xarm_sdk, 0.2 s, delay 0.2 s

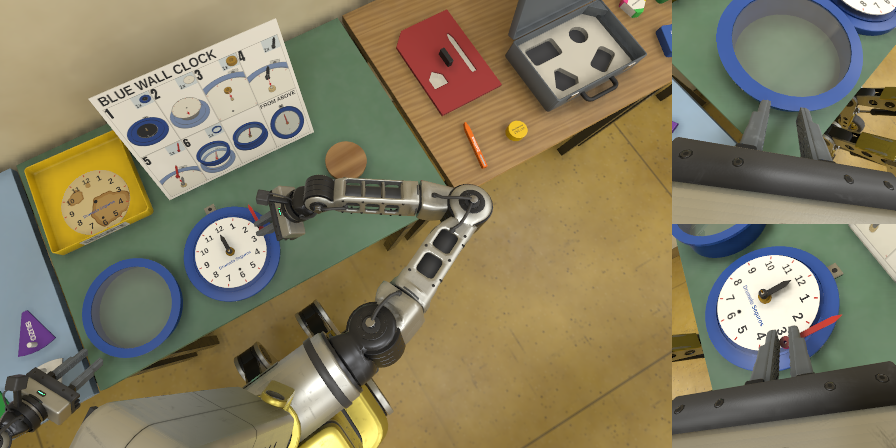R 383 -158 81, 26 66 -71, 93 -36 0, 12. L 354 311 71, 32 -63 -71, -89 -45 0, 32. Base. Camera 114 -180 961, 19 -14 -97, -58 -81 0
right.set_servo_cartesian([383.2, -157.8, 80.9, 179.7, -45.0, 69.0])
right.set_gripper_position(94)
left.set_servo_cartesian([354.2, 310.7, 71.1, 179.9, -45.1, -63.0])
left.set_gripper_position(245)
base.move(0.0, 0.0, 0.0)

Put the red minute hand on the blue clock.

right.set_servo_cartesian([391.3, -71.6, 76.8, 179.7, -45.1, 68.9])
right.set_gripper_position(1)
left.set_servo_cartesian([354.1, 310.6, 71.4, 179.9, -45.1, -63.0])
base.move(-0.1, 0.0, 0.0)
